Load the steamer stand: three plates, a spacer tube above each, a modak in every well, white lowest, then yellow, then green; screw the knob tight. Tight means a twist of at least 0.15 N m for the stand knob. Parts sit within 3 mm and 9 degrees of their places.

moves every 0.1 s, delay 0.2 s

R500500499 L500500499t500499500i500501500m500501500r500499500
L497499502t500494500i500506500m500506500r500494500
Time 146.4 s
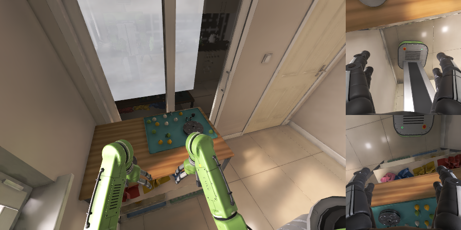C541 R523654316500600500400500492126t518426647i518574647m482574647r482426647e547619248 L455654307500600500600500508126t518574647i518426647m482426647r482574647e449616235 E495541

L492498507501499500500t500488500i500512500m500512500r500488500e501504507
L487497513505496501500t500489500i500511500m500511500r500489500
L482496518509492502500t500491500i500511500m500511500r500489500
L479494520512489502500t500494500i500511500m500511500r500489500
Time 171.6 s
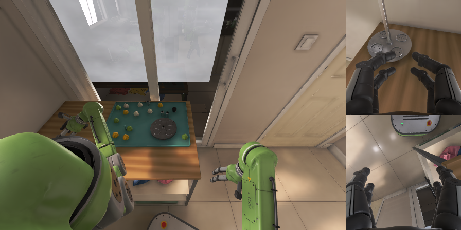C545 R563652294500600500409500542126t518426647i518574647m482574647r482426647e551617223 L353643357418555485482500598031t518523647i518477647m482476647r482524647e440628300 E525546

L542501534500514500500
L542500534500515500500
L541500533501515500500
L541501533501514500500
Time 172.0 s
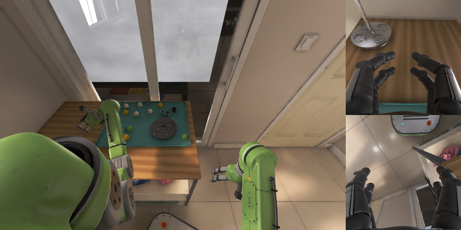C545 R563652294500600500409500542126t518426647i518574647m482574647r482426647e550617223 L371643372416555502503500600031t518523647i518477647m482476647r482524647e447630301 E525546

L541501534500514500500
L542501534500515500500
L542500533500515500500
L541500533501515500500
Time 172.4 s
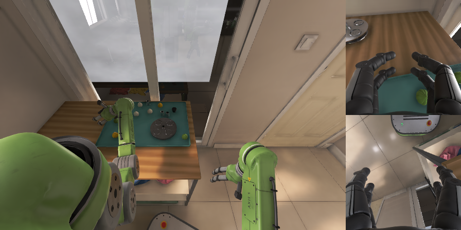C545 R563652294500600500409500542126t518426647i518574647m482574647r482426647e550617223 L389644388419555520524500597031t518523647i518477647m482476647r482524647e453630302 E525546

L541500533501515500500
L541501533500514500500
L541500534500515500500e511498511
L541500534501515500500e510497511
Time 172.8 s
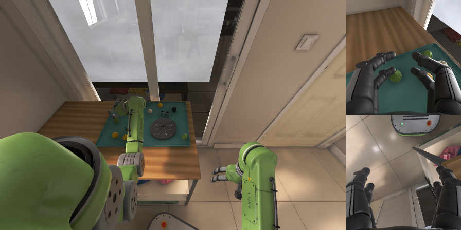C546 R563652294500600500409500542126t518426647i518574647m482574647r482426647e550617223 L407645403425554537545501590031t518523647i518477647m482476647r482524647e458629305 E525546

L541501533501514499500e510494512
L541500533501513499500e511491515
L542500534500511500500e513488520
L541500534500508500500
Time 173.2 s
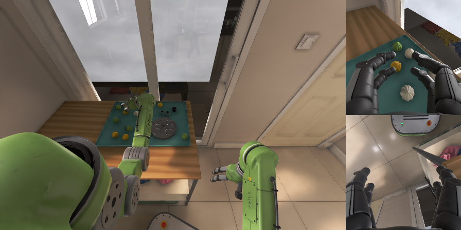C546 R563651294500600500409500542126t518426647i518574647m482574647r482426647e550616223 L425644419434554552562501579031t518523647i518477647m482476647r482524647e463626311 E525546

L540499533
L536500530
L527499522
L516499512
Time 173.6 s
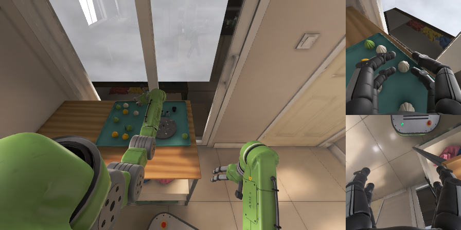C546 R563650294500600500409500542126t518426647i518574647m482574647r482426647e550616223 L443644434440554559570501571031t518523647i518477647m482476647r482524647e469618321 E525546

L507499504
L501498500
hold
hold
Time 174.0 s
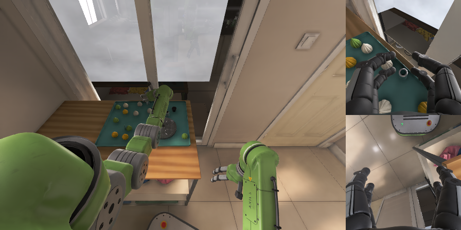C546 R562651294500600500409500542126t518426647i518574647m482574647r482426647e550616222 L451645441440554559570501571031t518523647i518477647m482476647r482524647e473611328 E525546

hold
L500499499
hold
L499499499
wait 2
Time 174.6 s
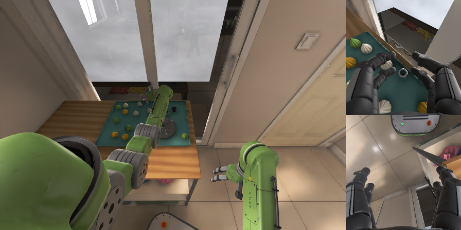C546 R563651294500600500409500542126t518426647i518574647m482574647r482426647e550616223 L451645441440554559570501571031t518523647i518477647m482476647r482524647e473611328 E525546

hold
L500503499
L500508499
L500511499
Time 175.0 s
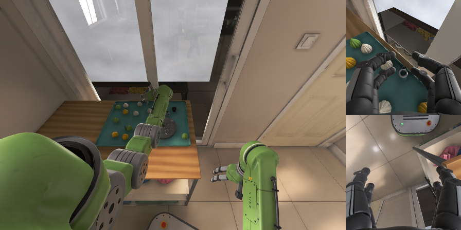C546 R563651294500600500409500542126t518426647i518574647m482574647r482426647e550616223 L450645441440554559570501571031t518523647i518477647m482476647r482524647e473611328 E525546

L500513499
L500512498
L500509499
L500504499
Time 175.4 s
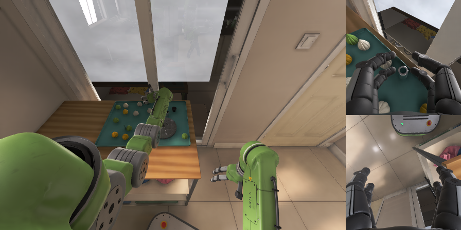C546 R563651294500600500409500542126t518426647i518574647m482574647r482426647e550616223 L450650441440554559570501571031t518523647i518477647m482476647r482524647e473611328 E525546

L500500499
hold
L500499498
hold
Lt500497500i500503500m500503500r500496500
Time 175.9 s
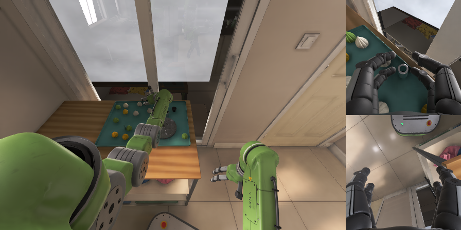C546 R563651294500600500409500542126t518426647i518574647m482574647r482426647e550616223 L450652441440554559570501571031t518523647i518477647m482476647r482524647e473611329 E525546

L500499499501500499500t500491500i500508500m500508500r500491500
Lt500489500i500511500m500512500r500489500
L499499499t500496498i500506498m500506498r500493497
Lt500493496i500512495m500513495r500486494
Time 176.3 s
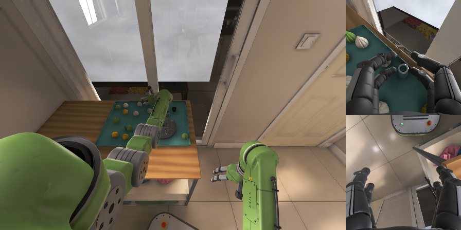C546 R563651294500600500409500542126t518426647i518574647m482574647r482426647e550616223 L450653441440554559570500571024t518520647i518480647m482479647r482520647e473612328 E525546

Lt500489495i500517492m500520491r500479490
Lt500489496i500516493m500521491r500479491
Li500509496r500479491
Lt500495498
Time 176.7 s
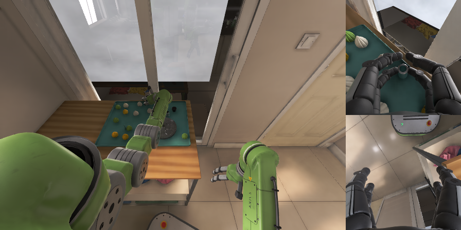C546 R563651294500600500409500542126t518426647i518574647m482574647r482426647e550616223 L450653441441554559570500571000t518509643i518494642m482483646r482516646e473612328 E525546

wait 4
L501498498
hold
hold
hold
L500491499
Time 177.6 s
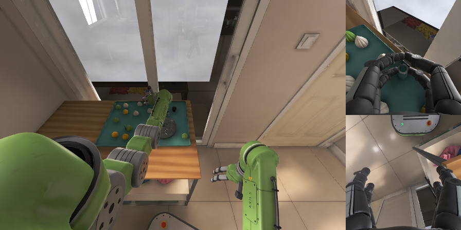C546 R563651294500600500409500542126t518426647i518574647m482574647r482426647e550616223 L450653441441554559570499571000t518507643i518496642m482484646r482515646e473612328 E525546

L498482498
L493471493500498500500
L486464487500497500500
L476464479500496500500
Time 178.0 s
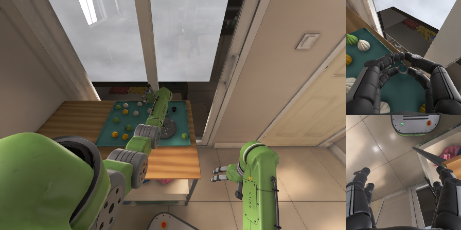C546 R563651294500600500409500542126t518426647i518574647m482574647r482426647e550616223 L450648441441554559570500571000t518507643i518496642m482484646r482515646e473612328 E525546

L467471471500495500500
L461479467500494500500
L459485466500494501500
L458488465499494501500
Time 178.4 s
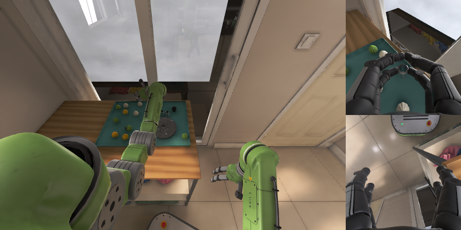C546 R562651294500600500409500542126t518426647i518574647m482574647r482426647e550616223 L438634431438554556566499575000t518507643i518496642m482484646r482515646e469615322 E525546

L457488465499494501500
L458487465500494500500
L458488465500494500500
L458488465500494500500
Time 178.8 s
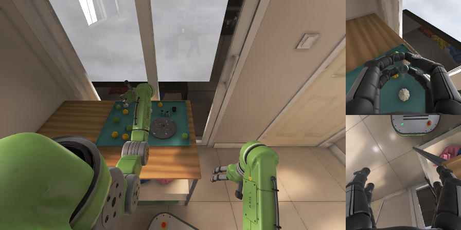C546 R563651294500600500409500542126t518426647i518574647m482574647r482426647e550616223 L420629417433554551560500580000t518507643i518496642m482484646r482515646e462621313 E525546

L458488465500494501500
L458488465499494501500
L458488465499494500500
L458487466500494500500
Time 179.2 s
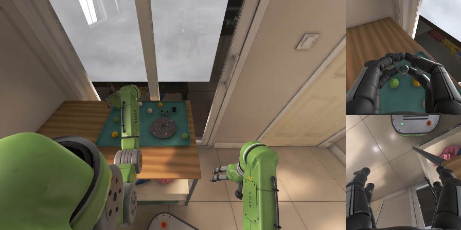C546 R563651294500600500409500542126t518426647i518574647m482574647r482426647e550616223 L402624402430554546554499584000t518507643i518496642m482484646r482515646e456624306 E525546

L458487465500494501500
L459488465500494500500
L459488465500494500500
L459487466500494501500
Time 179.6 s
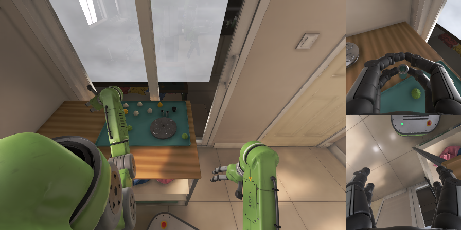C546 R563651294500600500409500542126t518426647i518574647m482574647r482426647e550616223 L384619388426554540547499588000t518507643i518496642m482484646r482515646e450625300 E525546

L459487465500494501500
L460487465500495500500
L459487465500495500500
L460487466500494500500
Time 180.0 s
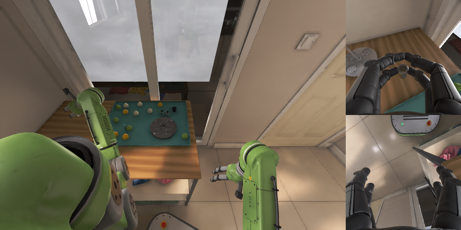C545 R563651294500600500409500542126t518426647i518574647m482574647r482426647e551616223 L366614373423554534540499592000t518507643i518496642m482484646r482515646e444625296 E525546

L460487466500494500500
L460487466500495500500
L459487465500495501500
L459487464500496501500
